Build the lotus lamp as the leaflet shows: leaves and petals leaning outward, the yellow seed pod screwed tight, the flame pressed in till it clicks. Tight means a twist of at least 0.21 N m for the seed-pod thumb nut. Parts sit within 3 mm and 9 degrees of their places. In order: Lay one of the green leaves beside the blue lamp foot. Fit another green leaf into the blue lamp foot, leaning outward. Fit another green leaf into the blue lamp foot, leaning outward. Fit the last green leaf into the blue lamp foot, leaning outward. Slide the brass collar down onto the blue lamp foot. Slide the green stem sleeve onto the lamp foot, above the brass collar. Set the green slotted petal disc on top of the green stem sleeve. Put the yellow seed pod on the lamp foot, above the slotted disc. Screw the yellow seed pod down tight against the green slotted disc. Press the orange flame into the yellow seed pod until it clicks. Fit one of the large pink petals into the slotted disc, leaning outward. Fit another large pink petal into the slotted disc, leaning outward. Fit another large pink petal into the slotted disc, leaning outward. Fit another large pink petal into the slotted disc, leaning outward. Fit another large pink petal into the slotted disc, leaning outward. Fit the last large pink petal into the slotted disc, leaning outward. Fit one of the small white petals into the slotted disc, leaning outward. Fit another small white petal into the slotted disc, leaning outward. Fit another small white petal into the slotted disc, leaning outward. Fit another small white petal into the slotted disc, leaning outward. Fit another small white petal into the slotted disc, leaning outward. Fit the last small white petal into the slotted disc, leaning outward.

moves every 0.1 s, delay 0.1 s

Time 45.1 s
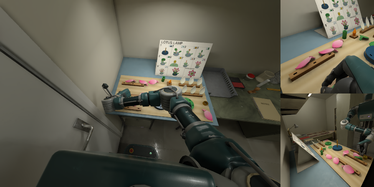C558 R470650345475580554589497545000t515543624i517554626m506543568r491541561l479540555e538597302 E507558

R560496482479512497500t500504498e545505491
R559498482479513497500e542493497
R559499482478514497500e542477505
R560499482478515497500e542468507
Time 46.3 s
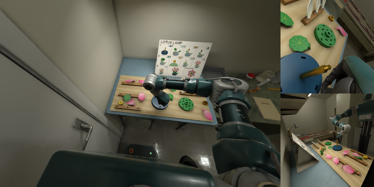C558 R536653324491598485599507486000t515543624i517554626m506543568r490541560l479540555e583578299 E507558

R499506499
R499501499500500500500
R499500499
Rt501503499
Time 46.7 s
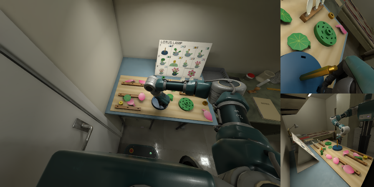C558 R537656323491598483599506485000t515543624i517554626m506543568r490541560l479540555e583579299 E507558

R499499500
R499494500t500497500i500502500m500500501r499500501l500500501
R498488501501499500500t500488500i499511500m500500504r500499503l500500502
R494478503503493498500t500482500i499516500m500500505r500499505e499479508
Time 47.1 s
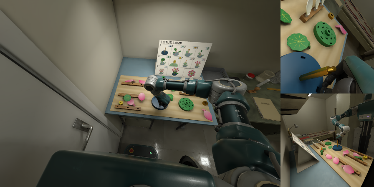C558 R537655323491598483599506485000t515541624i517555626m506543569r490541561l479540556e583579299 E507558

R487469505505486496500t500484500i498514500m500499503l500500502e490462517
R474467507510476495500t500491500m500500502l500500502e479460521
R461470507514468494500e472469520
R450480507517462494500l500499501e464481519
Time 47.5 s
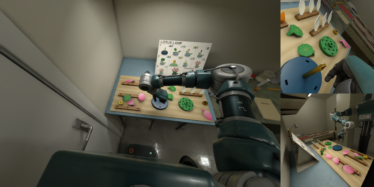C558 R529643327499600493599501512018t515524624i515571626m506543574r490540566l478540558e578566305 E507558

R444489509519458496500
R440496510520457499500t500501500
R440500510519457502500l501500501e478511505
R442505510518457506500e499533495
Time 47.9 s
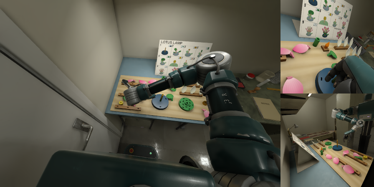C558 R506638332499598522574486566019t515524624i515571626m506543574r490540566l478539559e563560312 E507558

R447510510518458509500e513537490
R456518510517459511500e521534486
R464527509514462511500e527532483
R476533506510470510500e525533481
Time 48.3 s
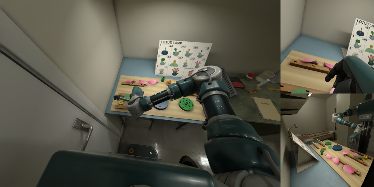C558 R483644337469589535527473593018t515524624i515571626m506543574r490540566l479539560e564573309 E507558

R487533503506478508500e520530481
R495524501503488505500e515524484
R499514501502495502500e509517488
R500507501
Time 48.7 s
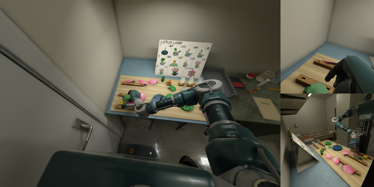C558 R477655338452582530504467594018t515524624i515571626m506543574r490540566l479539560e572585302 E507558

hold
hold
hold
R494502500499500500500
R487504501498501499500
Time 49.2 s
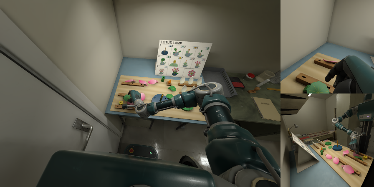C558 R477656338451582531503467594018t515524624i515571626m506543574r490540566l479539560e573587301 E507558

R480508503497501499500
R478512505497501499500e477507506
R482514505e481508503
R488512503e489512497
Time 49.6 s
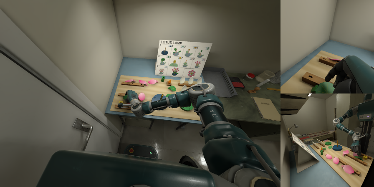C558 R470660340453583528504470595018t515524624i515571626m506543574r490540566l479539560e566590302 E507558

R493509501e496514493
R496505501e499511494
Re500506497
hold
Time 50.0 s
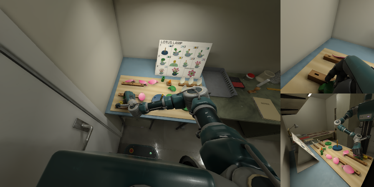C558 R467664341453584528504471596018t515524624i515571626m506543574r490540566l479539560e563595301 E507558

R499500499
hold
Rt500502500i500497500
R498500499t500504500i500495500
Ri500495500
